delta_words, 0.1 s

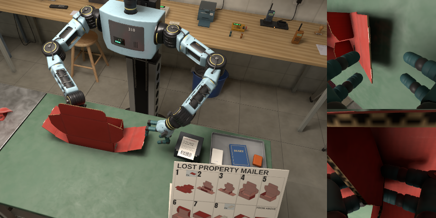R -393 1056 785, -12 99 -12, 98 9 -20, 0, tips 19 -8 107, 19 6 107, -19 6 104, -19 -8 105. L -5 975 712, -56 82 12, 80 57 -17, 57, tips 19 37 119, 19 -37 119, -19 -36 119, -19 37 119. Base. Camera 1882, 3 74 67, 100 -5 0

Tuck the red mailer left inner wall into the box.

R down 9 away 1 tipaway 1 open 1t500510492i500486486m500486490r500516489 L down 1 near 1 tipaway 0 open 1t500500500i500500500m500500500r500500500 B500500500
